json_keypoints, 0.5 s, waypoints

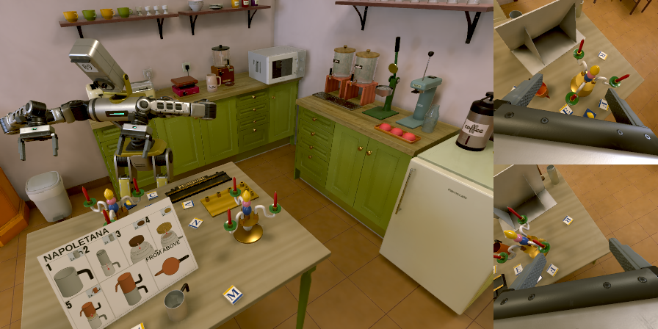R 462 -196 343, 68 17 -71, 25 -97 1, 110. L 463 190 338, 68 -18 -71, -26 -97 0, 110. Base. Camera 1444 684 914, -84 -2 -55, 0 100 -3
{"right": {"points": [379.8, -216.7, 427.9, 445.8, -133.4, 342.4, 477.9, -259.0, 343.1]}, "left": {"points": [382.0, 212.5, 423.7, 446.7, 127.8, 338.7, 480.1, 253.2, 338.1]}, "base": [0.0, 0.0, 0.000]}

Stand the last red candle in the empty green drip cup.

{"right": {"points": [379.8, -216.7, 428.0, 445.7, -133.5, 342.4, 477.8, -259.0, 343.2]}, "left": {"points": [381.2, 217.3, 427.2, 446.9, 133.0, 342.3, 479.0, 259.0, 341.6]}}
